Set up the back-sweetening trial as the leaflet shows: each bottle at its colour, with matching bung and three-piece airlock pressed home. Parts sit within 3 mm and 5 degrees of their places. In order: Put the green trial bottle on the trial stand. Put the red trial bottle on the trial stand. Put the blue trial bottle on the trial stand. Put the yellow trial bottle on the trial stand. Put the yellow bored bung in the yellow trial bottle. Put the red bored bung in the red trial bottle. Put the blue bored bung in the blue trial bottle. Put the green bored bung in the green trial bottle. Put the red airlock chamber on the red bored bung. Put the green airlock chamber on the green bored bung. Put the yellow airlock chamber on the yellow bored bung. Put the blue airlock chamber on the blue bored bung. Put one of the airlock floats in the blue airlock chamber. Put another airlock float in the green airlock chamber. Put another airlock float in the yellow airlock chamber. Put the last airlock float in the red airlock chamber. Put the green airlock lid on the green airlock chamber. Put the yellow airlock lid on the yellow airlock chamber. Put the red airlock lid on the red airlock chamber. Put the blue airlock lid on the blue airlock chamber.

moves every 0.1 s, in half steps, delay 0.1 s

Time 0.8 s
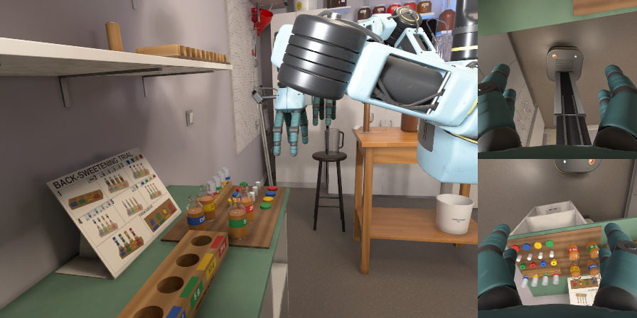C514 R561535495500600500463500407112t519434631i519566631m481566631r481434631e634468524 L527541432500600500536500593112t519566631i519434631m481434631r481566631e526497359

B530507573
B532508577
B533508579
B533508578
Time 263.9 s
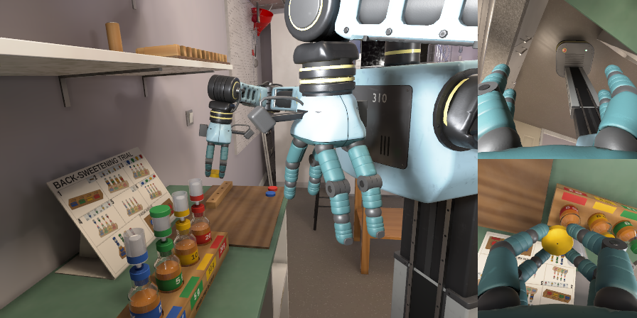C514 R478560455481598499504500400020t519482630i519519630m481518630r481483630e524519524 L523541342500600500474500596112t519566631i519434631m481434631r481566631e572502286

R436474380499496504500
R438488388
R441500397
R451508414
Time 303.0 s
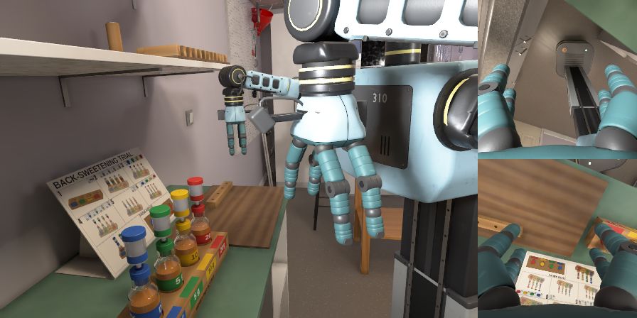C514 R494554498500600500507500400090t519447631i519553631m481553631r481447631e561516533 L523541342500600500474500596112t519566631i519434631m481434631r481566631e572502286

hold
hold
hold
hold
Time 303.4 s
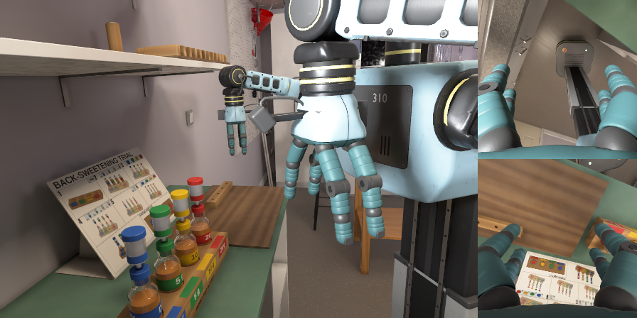C514 R495554498500600500507500400090t519447631i519553631m481553631r481447631e561516533 L524541342500600500474500596112t519566631i519434631m481434631r481566631e572502286

hold
hold
hold
hold
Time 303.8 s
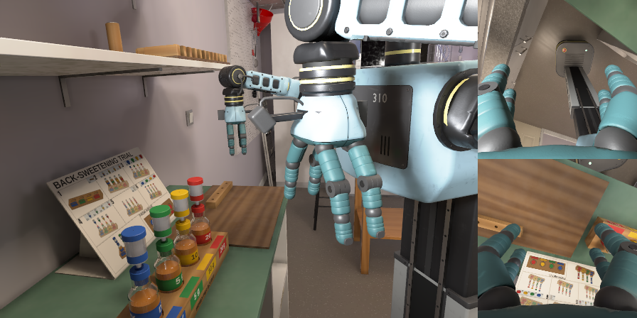C514 R494554498500600500507500400090t519447631i519553631m481553631r481447631e561516533 L524541342500600500474500596112t519566631i519434631m481434631r481566631e572502286

done
